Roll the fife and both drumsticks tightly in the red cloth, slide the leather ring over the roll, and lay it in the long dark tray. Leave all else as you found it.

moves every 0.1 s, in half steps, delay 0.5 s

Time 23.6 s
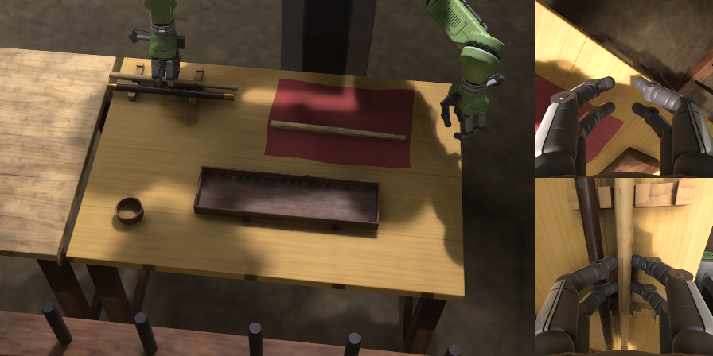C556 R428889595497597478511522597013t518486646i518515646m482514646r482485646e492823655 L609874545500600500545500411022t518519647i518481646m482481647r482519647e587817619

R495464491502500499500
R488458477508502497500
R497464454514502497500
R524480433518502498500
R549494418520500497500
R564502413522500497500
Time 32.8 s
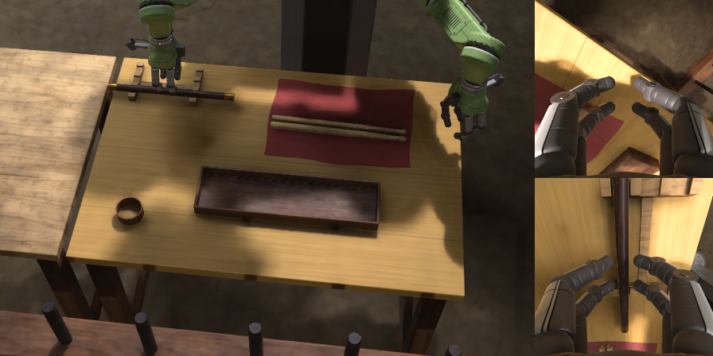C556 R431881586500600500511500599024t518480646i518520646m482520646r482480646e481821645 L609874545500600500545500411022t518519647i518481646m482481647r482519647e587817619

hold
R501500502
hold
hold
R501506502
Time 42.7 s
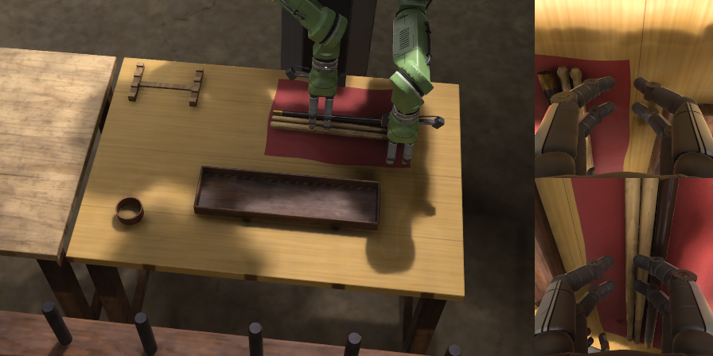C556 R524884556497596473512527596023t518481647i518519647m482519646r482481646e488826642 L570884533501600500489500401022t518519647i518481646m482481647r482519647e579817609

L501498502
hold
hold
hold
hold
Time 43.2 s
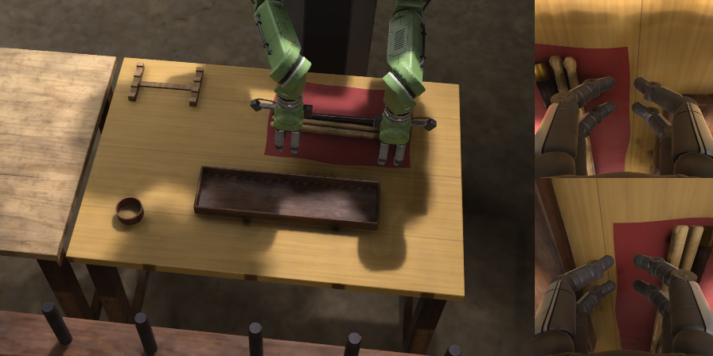C556 R505885540501600500512500599023t518481647i518519647m482519646r482481646e490820616 L567885532500600500488500401022t518519647i518481646m482481647r482519647e578818609

hold
hold
R501500502
hold
hold
hold
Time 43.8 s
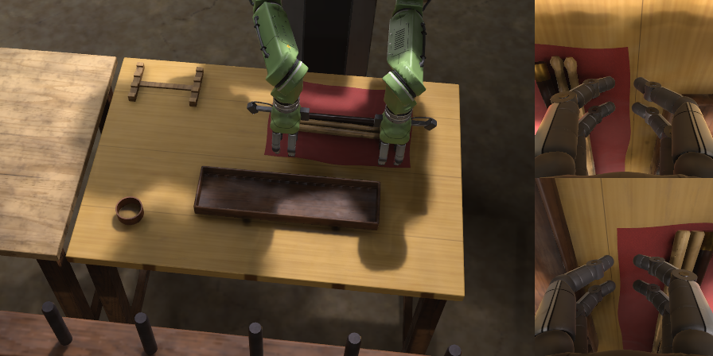C556 R505885540500600500512500599023t518481647i518519647m482519646r482481646e490819616 L567885533499600500488500401022t518519647i518481646m482481647r482519647e578818609

R499504504 L499504504
R501512508 L501512508
R501522515 L501522515
R501528516 L501526516
R501526515 L503526514
R501520508 L501522510
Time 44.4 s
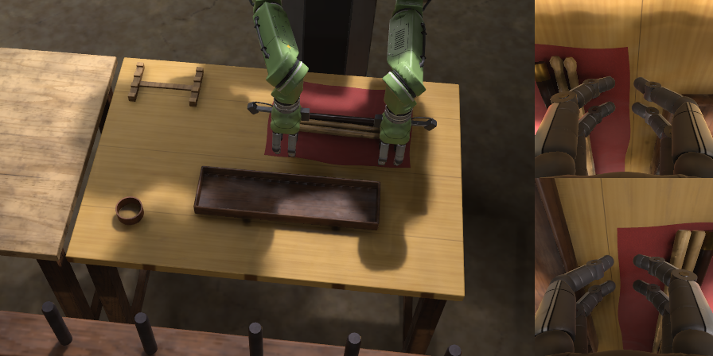C556 R505885540500600500512500599023t518481647i518519647m482519646r482481646e490820616 L567885532500600500488500401022t518519647i518481646m482481647r482519647e578818609

R501514504 L499514504
R501508502 L499508503
hold
Rt500499500 L501504502
R499504503i500501500
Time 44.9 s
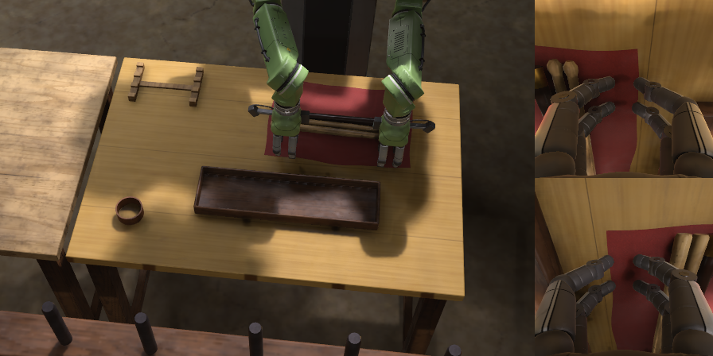C556 R505892543500600500512500599023t518481647i518519647m482519646r482481646e490821618 L568892536499600500488500401022t518519647i518481646m482481647r482519647e578820612

hold
Rt500502500i500498500m500498500r500502500 Lt500498500i500502500m500503500r500498500
R499504504t500504500i500496500m500496500r500504500 L499504504t500495500i500504500m500505500r500495500
Rt500504500 L500504506
R499504509t500504500i500496500m500496500r500504500 L501504508t500496500i500504500m500505500r500495500
R499504511t500504500i500496500m500496500r500504500 L501504508t500496500i500504500m500505500r500495500
R499504511t500504500m500496500r500504500 L501504510t500496500i500504500
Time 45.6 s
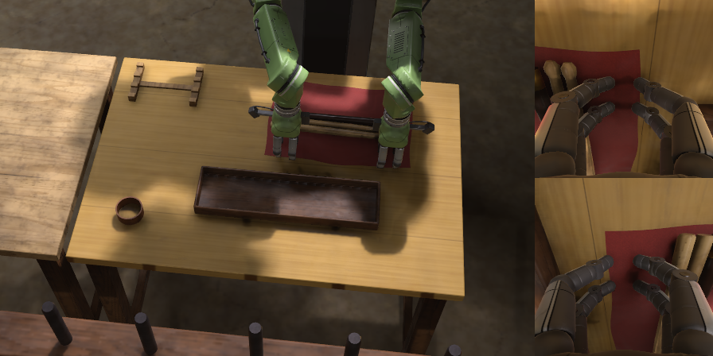C556 R506893543500600500512500599022t518481646i518519646m482519646r482481646e490822618 L568892535499600500488500401021t518519646i518481646m482481646r482519646e578820611

R501504510t500504501i500497501m500496501r500504501 L501504510t500496500i500504500m500505500r500496500
R499502511t500504501i500497501m500496501r500504501 L501504510t500496500i500504500m500504500r500496500
R499504511t500504500i500496500m500496500r500504500 L501504510t500496500i500504500m500504500r500496500
R499504511t500505500i500495500m500495500r500505500 L501504510t500496500i500504500m500505500r500495500
Rt500505500i500495500m500494500r500506500 Lt500496500i500504500m500505500r500499500
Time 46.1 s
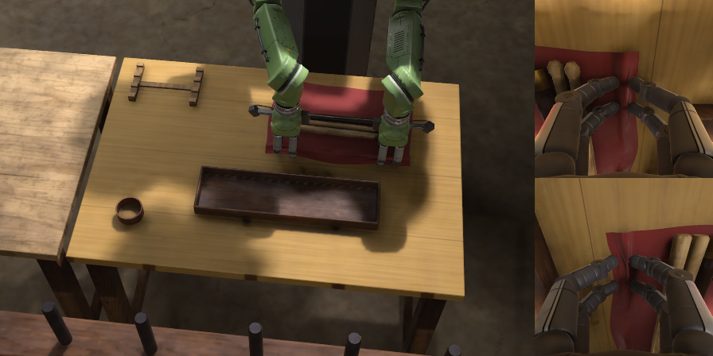C556 R506893544500600499512500599010t518487646i518513646m482513646r482487646e490822620 L568892537499600499488499401009t518512646i518487646m482488646r482512646e579820613

R500504506t500505500i500495500r500501500 L501504508t500496500i500504500m500505500
R499502504t500505500i500495500m500494500 Lt500495500i500505500m500506500
R500500506t500506499i500494499m500493499 L502500506t500499500i500506500m500506500
R500494506t500502499i500493499m500494499 L502496506t500497499i500503499m500503499r500497499
R501486510498500501500t500507497i500492496m500493497r500508497 L501486510498500501500t500490495i500513494m500511494r500487495
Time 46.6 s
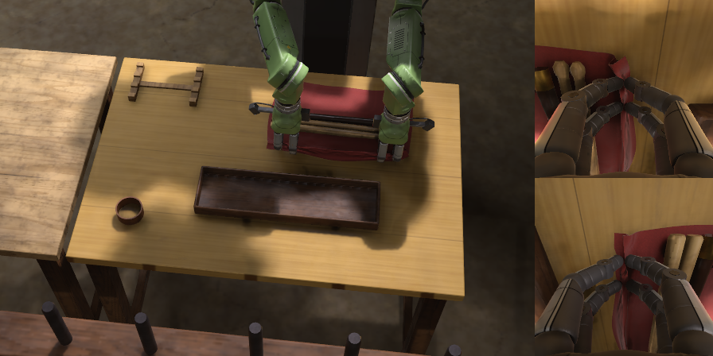C556 R506892546500600499512501599000t518494647i518508647m482508647r482491647e490822621 L568892538499600499488499401000t518507647i518491647m482492647r482509647e579820614

R501476515494500502500t500512493i500483491m500484491r500518492 L501476515494500500500t500483491i500521488m500520488r500477489
R501470523490500501500t500519490i500475485m500476485r500527486 L503470522490500501500t500479489i500527484m500526484r500472485
R504466530485500501500t500520489i500473484m500474484r500529485 L504468530486500503500
R503470533484500501500r500528485 L504472537484500501500
R503478535484500503500 L504480537484500501500
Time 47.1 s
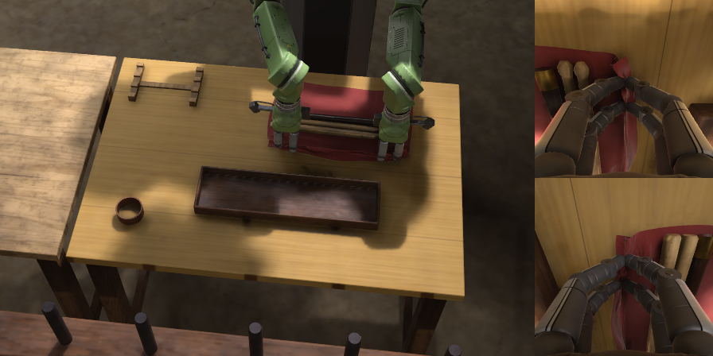C556 R506891546500600499512501599000t518495648i518507648m482504648r482488648e490823622 L568891539499600499488499401000t518507648i518492648m482495647r482511647e579821616

R504486532486500503500 L503488535486500503500
R504494532488500502500 L504494532488500502500
R504498530490500501500 L504500530490500501500
R502502531490500501500 L504504530490500501500
R503504528490500501500 L503504528490500501500
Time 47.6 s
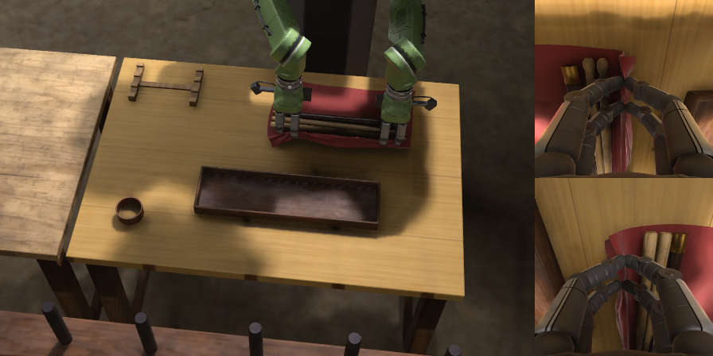C556 R507884553498599487512513598000t518497647i518507647m482504647r482489647e487825636 L569884546498599486488486402000t518507647i518492647m482495647r482510647e581822631

R503506527490500501500 L503504527490500501500
R501506523492500501500 L502506525492500501500
R503506520492500501500 L503506522492500501500
R502508518492500501500 L503506520492500501500
R502510518494500500500 L503508520492500501500
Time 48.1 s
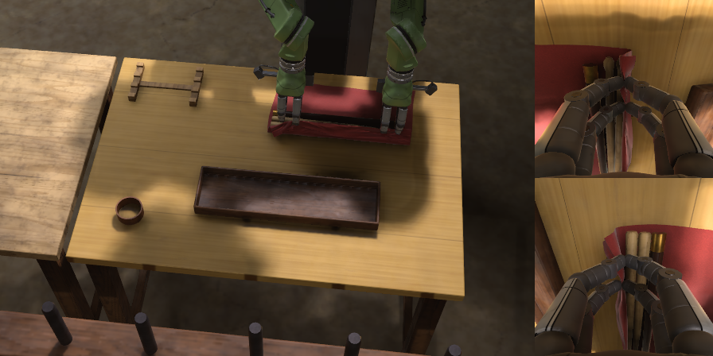C556 R508883561497597477512523596000t518497647i518507647m482504647r482489647e484826648 L570884553497597477488476404000t518507647i518492647m482495647r482510647e583822644

R501510516494500500500 L501506516494500500500
R501510516494500500500 L501506516494500502500
R502508512494500500500 L503506514494500502500
R501506508 L503506509
R499502504498500501500
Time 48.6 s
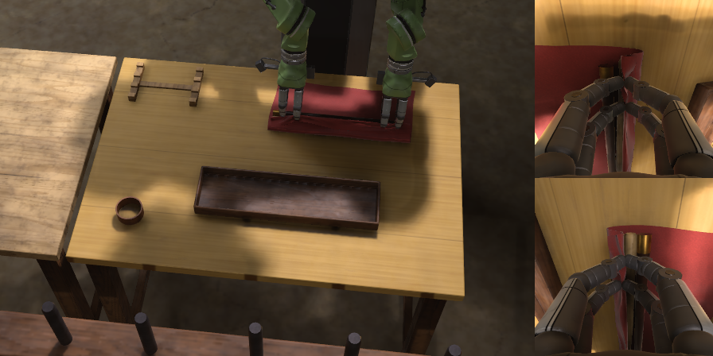C556 R508885565496595470512530595000t518497647i518507647m482504647r482489647e481826655 L571886559496595470488469406000t518507647i518492647m482495647r482510647e584821654

hold
hold
hold
hold
hold
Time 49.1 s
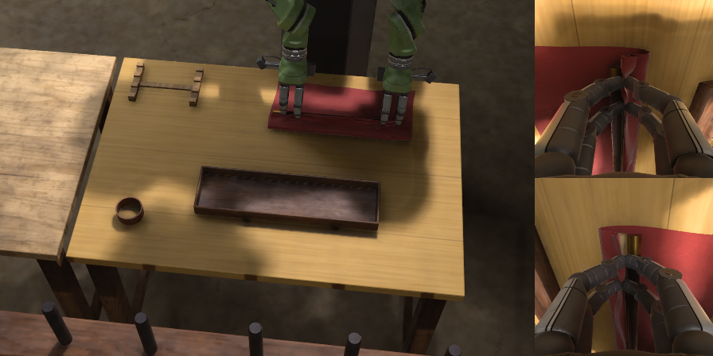C556 R509887568496594466512534593000t518497647i518507647m482504647r482489647e479826659 L571887561495594466489466407000t518507647i518492647m482495647r482510647e585821658

hold
R500498500504500499500t500517490i500475485m500476485r500526486 L499498503504500499500t500481490i500525486m500524486r500475487
R500498500510500499500t500506495i500487492m500488492r500515492 L499498503510500499500t500492494i500514492m500512492r500486492
R500498500516500499500t500491499i500504498m500506498r500499498 L500496500516500497500t500506498i500497498m500494498r500502498
R500498500520500497500t500484500i500513500m500515500r500491500 L501496497518500498500t500513499i500488499m500486499r500510499
R500496500518500498500m500516500r500489500 L500498500518500498500t500513500i500486500m500485500r500512500
R499498503515500499500 L501498502514500497500r500510501
R501498508510500499500m500505500r500496500 L501498508510500499500t500503501i500495501m500495501r500504501
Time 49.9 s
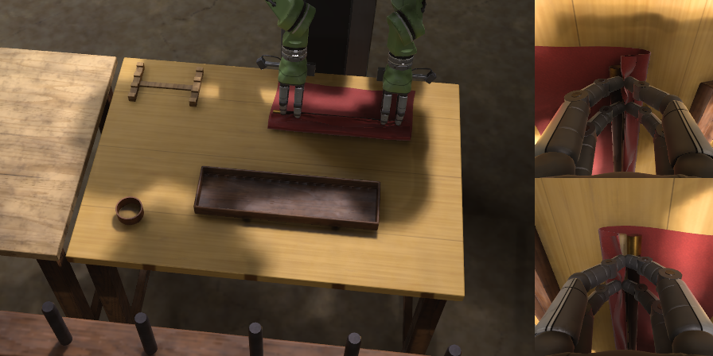C556 R509887568496595468512533594000t518497647i518507647m482504647r482489647e480826658 L571887562496595468488468406000t518507647i518492647m482495647r482510647e585821657

R503498514 L501496515i500499501
R503496527504500499500 L503496527504500499500t500499500
R505494540 L505496540504500499500i500501500
R508492563 L506494563
R510494585498500501500 L509492583498500501500
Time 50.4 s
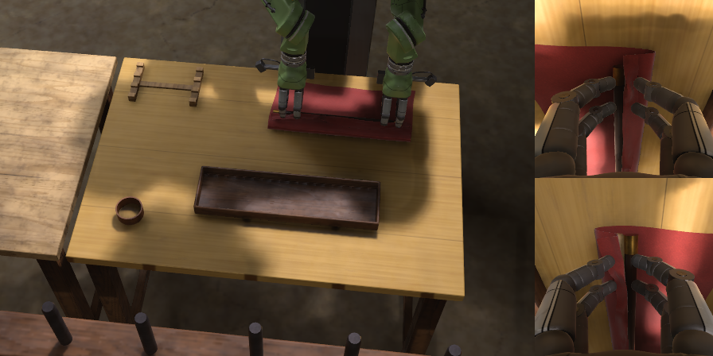C556 R509887568498598482512518598022t518481647i518519647m482520646r482480646e483826652 L571887562498598482488482402024t518520646i518480646m482480646r482520646e584821650

R511492602496500501500 L512492599494500500500
R512492606494500500500 L513492603492500501500
R510494587494500500500 L511492583494500502500
R508496563496500499500 L508496554496500501500
R504500532 L504500524
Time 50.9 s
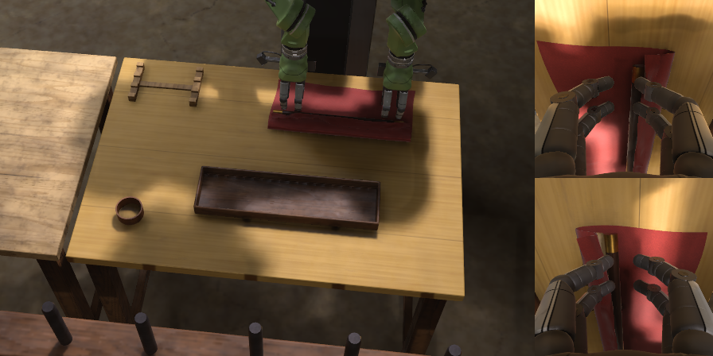C556 R510885579498599484512516598023t518480647i518519647m482520646r482480646e478825661 L572885573498599485488485402024t518520646i518480647m482480647r482520647e585818661

Le506520513
L499500498500500500500
Re502498499 Le503522501
hold
L500500500
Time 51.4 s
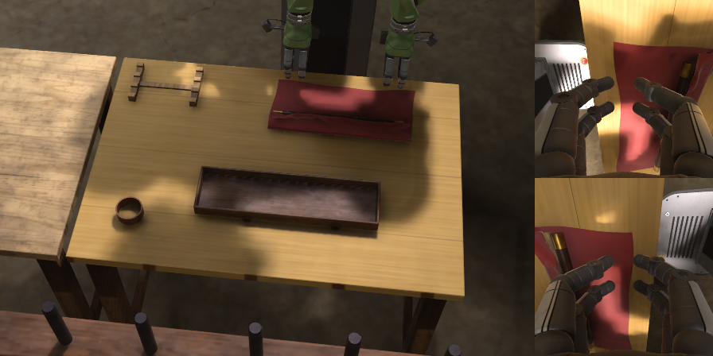C556 R512884601497598479512521597023t518480647i518520647m482520646r482480646e463820672 L575884593497598479488479403024t518520646i518480647m482480647r482520647e589810681

hold
hold
hold
R499500498 L501502497
R501500497
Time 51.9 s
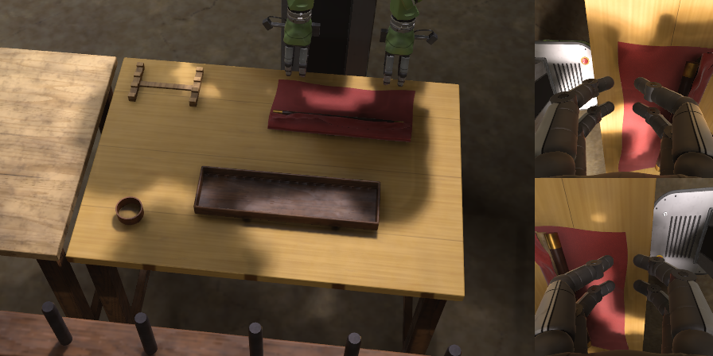C556 R513884601498598479512521597023t518480647i518520647m482520646r482480646e463820672 L575884593497598479488479403024t518520646i518480647m482480647r482520647e589813682

hold
hold
hold
R497506492506500500500 L499508492506500498500
R497516484513500500500 L499516484514500497500
R497524473520500497500 L497524473522500497500
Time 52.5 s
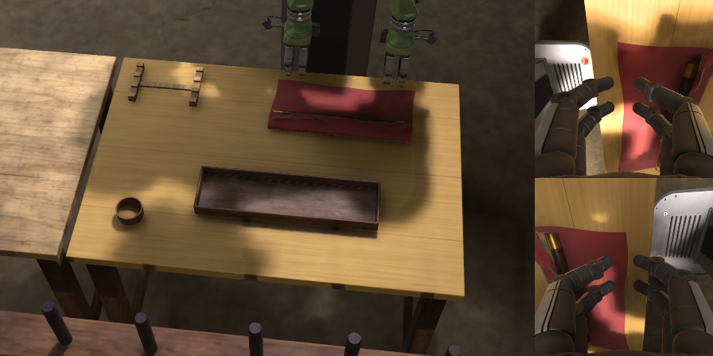C556 R513884601498598479512521597023t518480647i518520647m482520646r482480646e464820672 L575884593497598479488479403024t518520646i518480647m482480647r482520647e589813681

R497530467527500497500 L496530468527500497500
R497530472522500497500 L496530470523500499500
R497526480516500497500 L497526480515500499500
R497518492 L497518492508500497500
R500510500 L498510501
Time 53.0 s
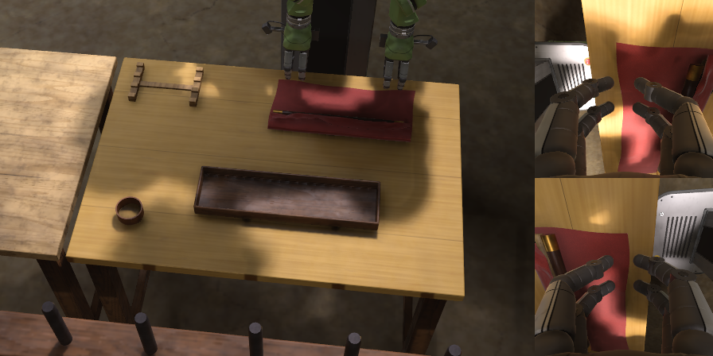C556 R512887598498599488512513598023t518480647i518520647m482520646r482480646e470822669 L575887590499599488488488402024t518520646i518480647m482480647r482520647e588817673

hold
Ri500501500
hold
hold
R498504501t500505500i500496500m500496500r500504500 L500506500t500495500i500504500m500504500r500496500
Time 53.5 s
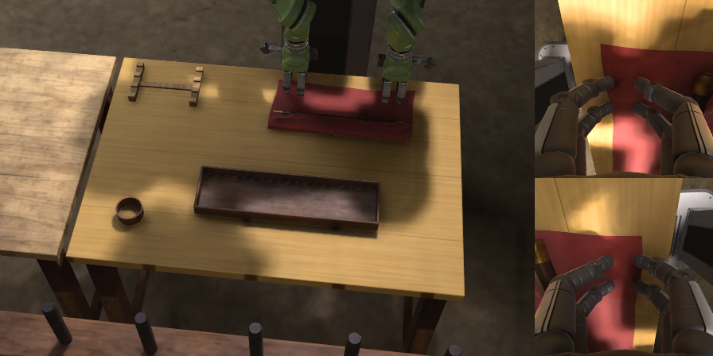C556 R512893594500600500512500599023t518480647i518519646m482520646r482480646e477824662 L574892586500600500488500401023t518520646i518480646m482480646r482520646e586822661

R499504498 L499506498
R499504496r500504500 L499506496r500496500
R499504496t500505500i500496500m500496500r500504500 L499506496t500495500i500504500m500504500r500496500
R498504494m500496500r500504500 L501506496t500496500i500504500m500504500r500496500
R498504494t500504500i500497500r500504500 L501506496t500496501r500496501
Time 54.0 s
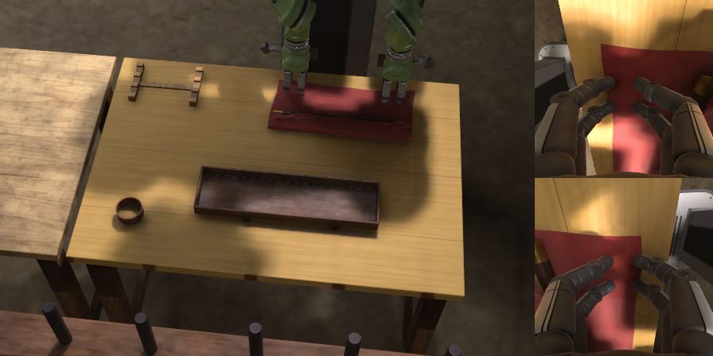C556 R512893594500600500512500599022t518481646i518519646m482520646r482480646e477825662 L574892586500600500488500401022t518519646i518481646m482481646r482519646e586822661

R498504494t500504500i500497500m500496500r500504500 L499506496t500496501i500504501m500503501r500496501
R498504494t500504501i500497501m500496501r500504501 L499506496t500496501m500503501r500496501
R499504496t500504501i500497501r500504501 L499506498t500495500i500504500m500504500r500496500
R499504498t500504500i500496500m500496500r500504500 L501506497501500502500t500495500i500505500m500505500r500495500
R497504499t500505500i500495500m500494500r500506500 Lt500495500i500505500m500505500r500495500
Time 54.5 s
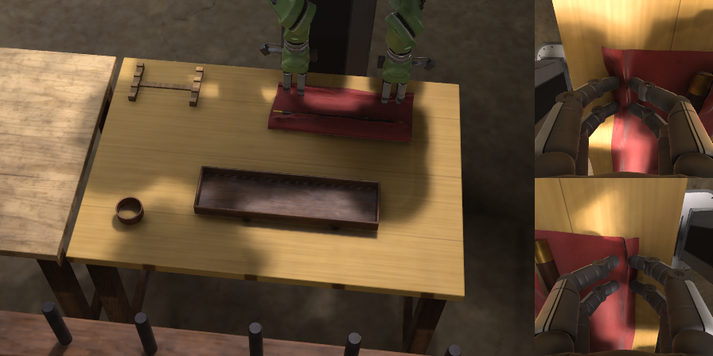C556 R512893593500600500512500599009t518488646i518513646m482514646r482486646e477825662 L574892584500600500488500401009t518512646i518487646m482487646r482513646e585822660

R497502499t500506500i500495500m500499500r500506500 L500504500t500499500i500501500r500495500
R499492498501500502500i500495500r500507500 L500496500m500506499r500494499
R499482496t500505499i500493499r500508499 L499486496t500500499m500507499r500493499
R498466488t500502498i500491498r500508498 L499468490i500501499
R496456482t500504498i500495498m500495498r500506497 L498456482t500494497i500508497m500508496r500491495
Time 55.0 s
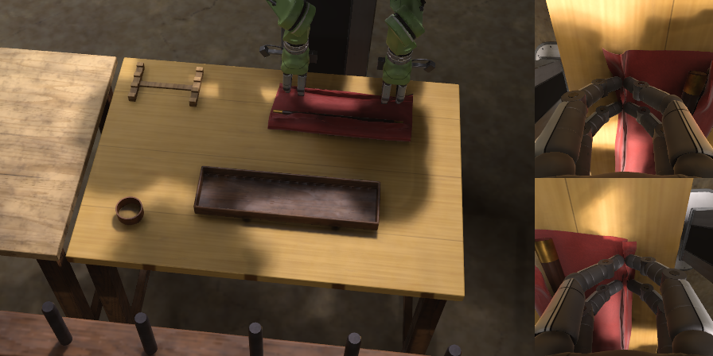C556 R512892591501600500512500599000t518494647i518509647m482511647r482491647e478825661 L574892583500600500488500401000t518505647i518490647m482491647r482507647e585823659

R496448470502500499500t500511495i500486493m500485494r500514493 L496448470502500499500t500487495i500517493m500518491r500481490
R494446458t500518492i500478488m500476489r500522488 L494448458504500499500t500482491i500525487m500526485r500473484
R494452445504500501500t500521489i500472484m500474486r500524485 L493456448506500498500t500481490i500526486m500527484r500472483
R493466441506500500500i500472484 L493466441506500500500
R493478441508500499500t500500499i500497498m500499500r500498500 L493478441508500499500
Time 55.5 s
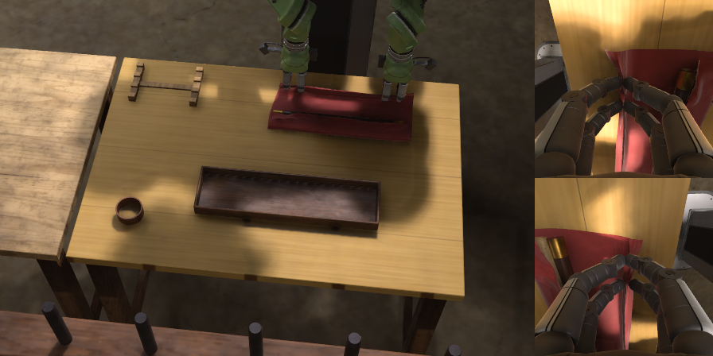C556 R511886589500600500512500599000t518495648i518507648m482514648r482494648e479824659 L574887581499600500488500401000t518506647i518490647m482491649r482507649e585822657

R492488444508500499500t500498499m500501500 L492490444508500499500
R493498448508500499500t500498499r500498500 L492498450508500499500
R494504451508500499500t500502498i500494497m500497498r500503498 L493504454508500499500
R494510458508500499500t500504498i500493497m500494498r500505498 L496510457508500497500
R495512460506500500500r500505498 L496514461508500497500
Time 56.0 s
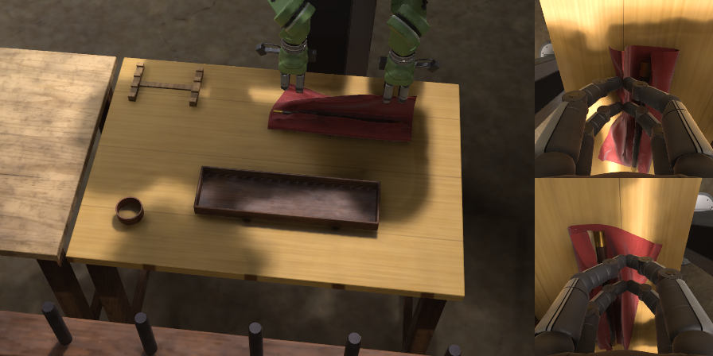C556 R510876576501600505512495599000t518497647i518508648m482509646r482498646e485822645 L572876568500600505488505401000t518505647i518490647m482492647r482507648e582821640

R494516464506500500500 L495516466506500500500
R496518468508500499500 L496516468506500500500
R496520474508500497500 L497518472508500499500
R496520476508500497500 L496518474508500499500
R497524480508500499500r500504498 L497520478508500499500
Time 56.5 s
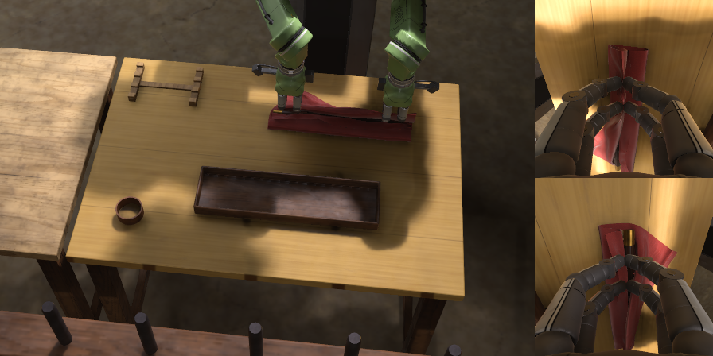C556 R508877563501599513512487598000t518495647i518507647m482509646r482496646e489820629 L570878555502599513488513402000t518505647i518490647m482492647r482507648e580820623

R498524482508500499500t500503498 L497520480508500497500
R497524486506500500500 L499520484506500498500
R498522488506500498500i500494498 L498520488506500500500
R498518494506500498500m500496498 L498518494506500500500
R499512498 L499512496
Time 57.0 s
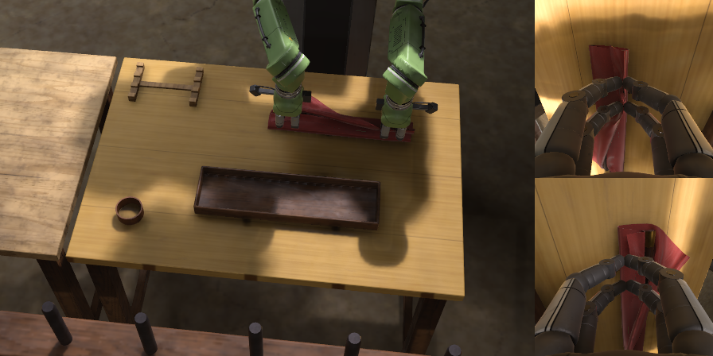C556 R507882556503598521512479597000t518495647i518507647m482509646r482496646e490818620 L569883548502598520488521403000t518505647i518490647m482492647r482507648e579819613

R501506502 L500506500
R499502503500500500500 L499500503500500500500
Rt500503498i500495497
hold
R500498500
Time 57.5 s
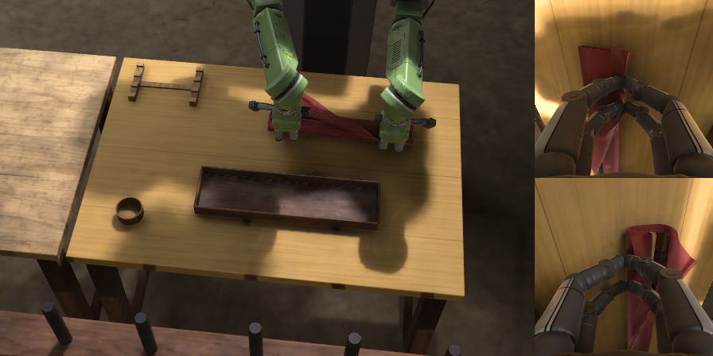C556 R507888553503596527511472595000t518494646i518507647m482509646r482496646e491817611 L569889544503596527488527405000t518505647i518490647m482492647r482507648e577818604

Ri500496498
Rt500503499
Rr500503498 L499496504
Rt500502499
hold
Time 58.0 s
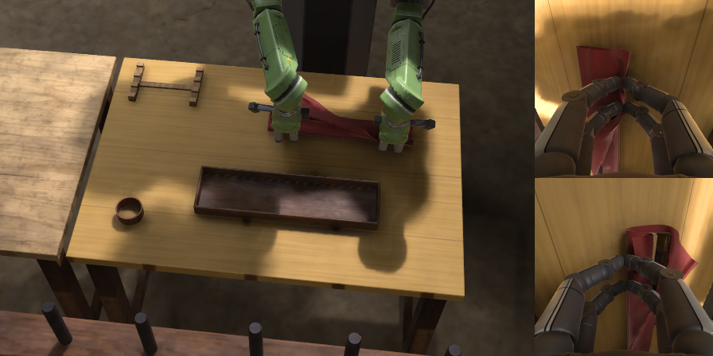C556 R507889553504596527511472595000t518494646i518506646m482509646r482496646e491817611 L569889544503596527488527405000t518505647i518490647m482492647r482507648e577818603

hold
Rt500498500i500501500m500501500r500499500 Lt500487492i500521489m500522488r500477487
Rt500481503i500518503m500517502r500481503 L500500500t500508499i500499498m500499497r500501497
Rt500463502i500538502m500534502r500462502 Lt500533501i500472500m500471500r500530500
Rt500460500i500541500m500538500r500458500 Lt500535501i500462500m500461500r500540499
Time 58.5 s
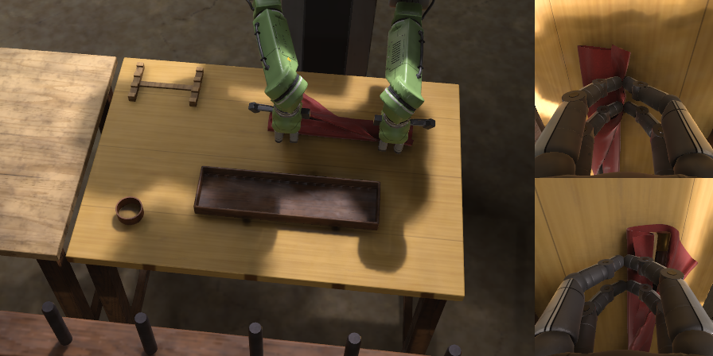C556 R507889553503596527511472595000t518494646i518507646m482509646r482496646e491817611 L569888545503596527488527405000t518505647i518490647m482492647r482507648e577818604

Rt500473498m500527499 Lt500534500i500464501m500462501r500539500
Rt500489498i500514498r500485498 Lt500517498i500481499m500480499r500521498
Lt500508499m500493499r500508499
hold
R500500500i500500499
R499500498t500501500 L499498498
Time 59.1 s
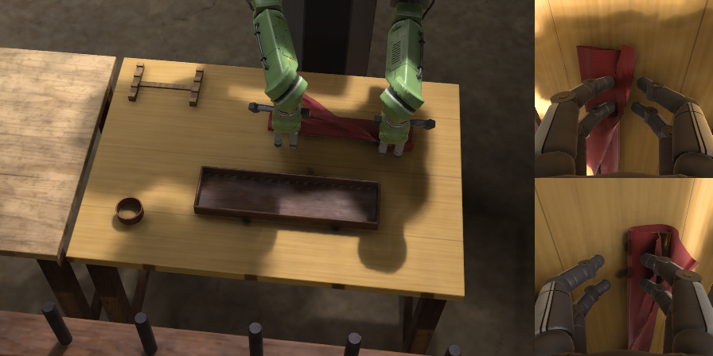C556 R507889552503596527511472595069t518456648i518541649m482540648r482461648e491817611 L569889544503596527488527405054t518535648i518465647m482465648r482534648e577818604

R499498496i500499500 L499498496
R499498496i500499500m500499500r500501500 L498498494
R498500494496500501500 L498500494496500501500
R499502490488500502500 L499502490488500502500
R498506488478500503500 L500508487478500503500
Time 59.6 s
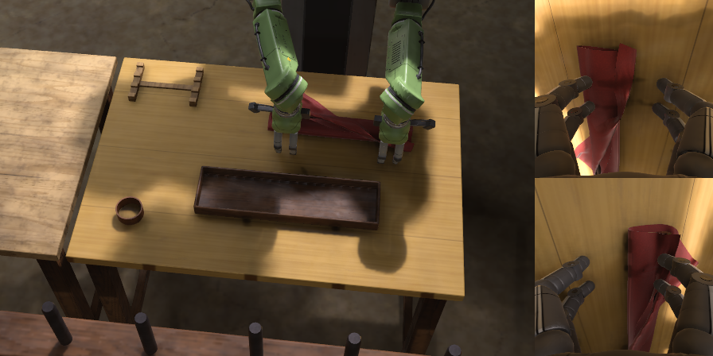C556 R507889552503596527511472595082t518451647i518549647m482549647r482452647e491817610 L569889544503596527488527405078t518547647i518453646m482453647r482547647e577818603

R497510484470500504500 L499512485470500504500
R497510480470500504500 L497510480470500504500
R498508475475500502500 L494506477475500502500
R496504476484500501500 L494502477484500501500
R495492479490502501500i500495501m500495501 L497490478490500501500i500506502m500503500
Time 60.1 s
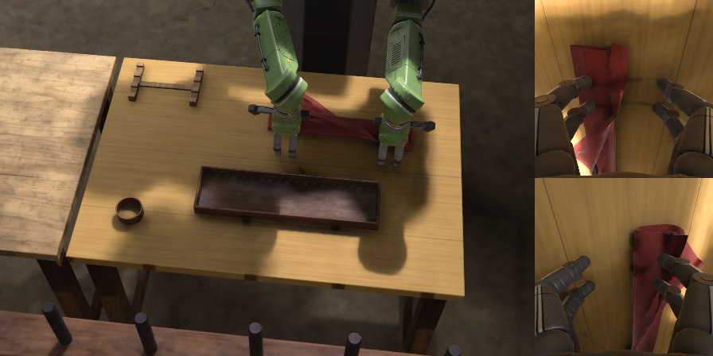C556 R506889549503598522512478597081t518452647i518548647m482548647r482452647e491818612 L569889542502598522488522403078t518547647i518453646m482453647r482547647e578820605

R497480484492502503500i500494501m500494501 L497480484492500503500i500507502m500504500
R497470492i500495501m500494501 L497470492i500506501
R500470500i500499500m500498500 L499468503i500502500m500501500
R500482506m500501500 L500480506i500499500
hold
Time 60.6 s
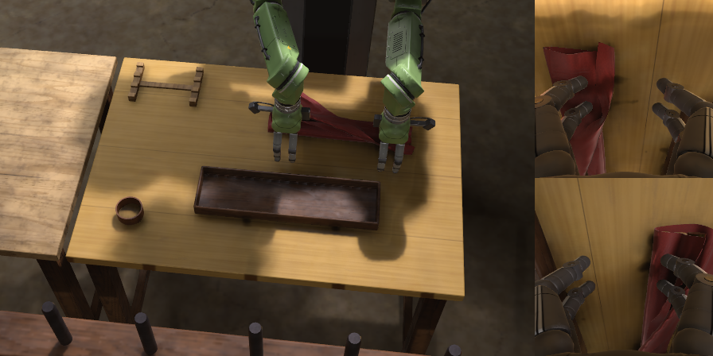C556 R506889544501600503512497599084t518452647i518552646m482552646r482452647e490820617 L568889536501600502487502401083t518547647i518449645m482450646r482547647e578822610

R499498503i500501500
hold
L500500500
hold
hold
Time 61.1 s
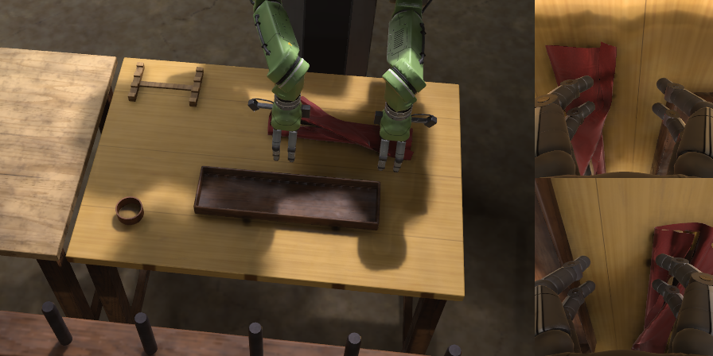C556 R505884542500600500512500599080t518452647i518547647m482547647r482452647e490820618 L568883534500600499487499401077t518548647i518454647m482453646r482547647e578822611

hold
R502496512500502500500t500506500i500494500m500495500r500505500
R506496519500506500500t500511500i500489500m500489500r500511500
R510494530500512500500t500511500i500488500m500489500r500512500
R512492536500516500500t500510500i500488500m500488500r500512500
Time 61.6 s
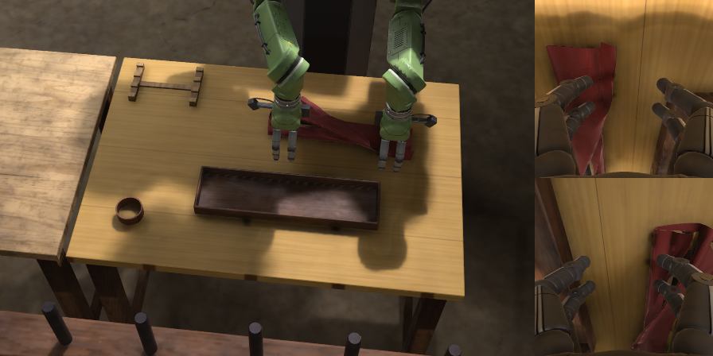C556 R505884542500600500512500599080t518452647i518548647m482548647r482452647e490820618 L568884534500600500487500401078t518548647i518454647m482453646r482547647e578822611

R514492542500516500500t500511500i500488500m500488500r500512500
R514492542500516500500t500512500i500488500m500488500r500512500
R514492542500516500500t500512500i500488500m500487500r500512500
R514494542502516499500t500502499i500497499m500496499r500504499
R514496542502518499500t500508498i500488497m500488497r500512497
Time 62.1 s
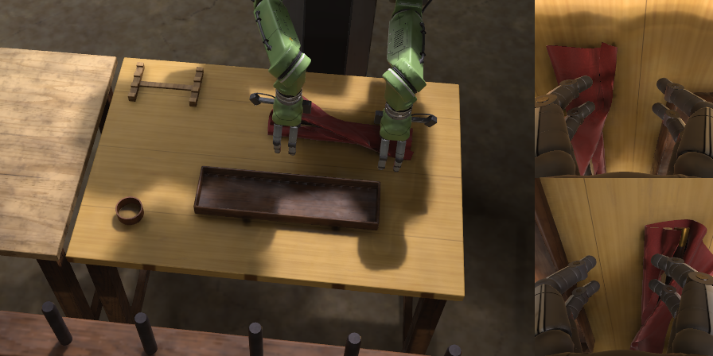C556 R507883546500600500519500598060t518462647i518538647m482538647r482462647e490821623 L568884534500600500487500401078t518548647i518454647m482453646r482547647e578822611

R513498540500520500500t500504500i500496500m500496500r500504500
R511500540500522500500t500506499i500492498m500492498r500507498
R511502540499522498500t500499501i500502501m500501501r500498501
R512504542499522498500t500502500i500497500m500497500r500503500
R514504542502522499500t500508498i500489497m500489497r500511497
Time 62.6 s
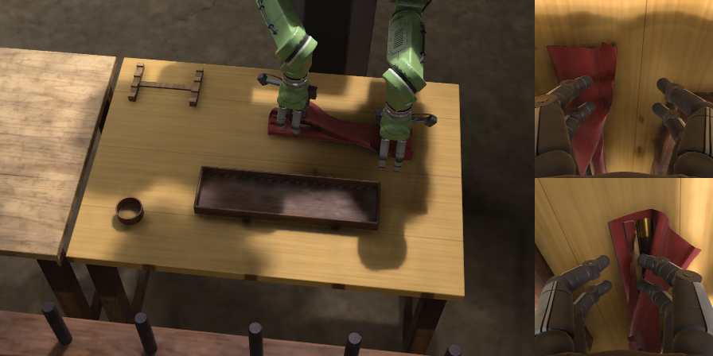C556 R511881557500600500533500594033t518475646i518524646m482524647r482476646e489823632 L568884534500600500487500401078t518548647i518454647m482453646r482547647e578822611

R513502540502520499500t500501500i500498500m500498500r500502500
R513502540500520500500t500498501i500504501m500504501r500496501
R511502540500522500500
R511502539500522500500
R509502533502518499500r500498501
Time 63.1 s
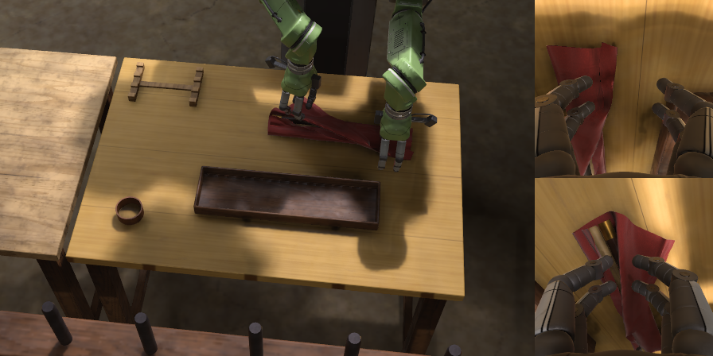C556 R514882566500600499549501587023t518480646i518518646m482518646r482481646e487825639 L568884534500600500487500401078t518548647i518454647m482453646r482547647e578822611

R508500525502512499500
R504500513
hold
hold
hold
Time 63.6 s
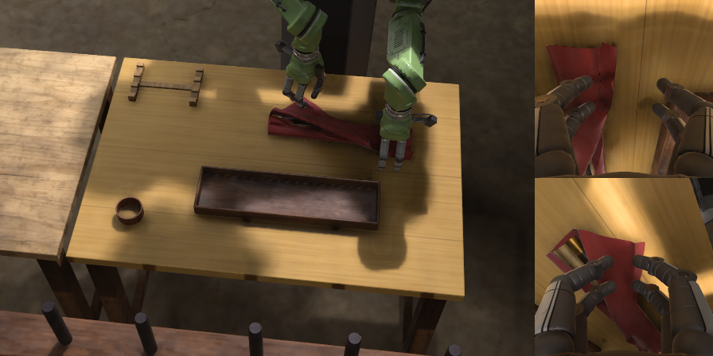C556 R517882576500600500565500576022t518481646i518519646m482519646r482481646e485826647 L568884534500600500487500401078t518548647i518454647m482453646r482547647e578822611

R498508501
R497518499
R494530496498498501500
R492538494498496501500
R495536497
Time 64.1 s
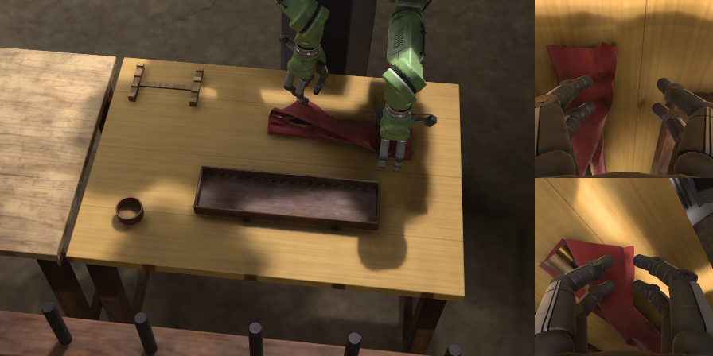C556 R518882580500600500569500572023t518481647i518519646m482519646r482480647e484826648 L568884534500600500487500401078t518548647i518454647m482453646r482547647e578822611

R497528499
R498518501
R499512503
hold
hold
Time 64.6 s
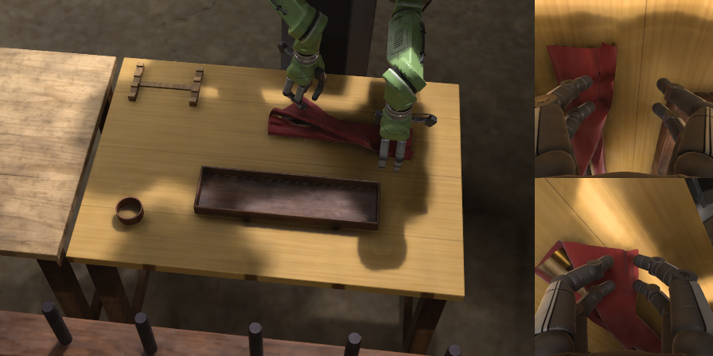C556 R517890578500600500568500573023t518481647i518519646m482519646r482480647e484827648 L568884534500600500487500401078t518548647i518454647m482453646r482547647e578822611

hold
R498504501t500502500i500498500m500498500r500503500
Rt500505500i500496500m500496500r500505500
R497504499
R496504499t500504500i500496500m500496500r500505500
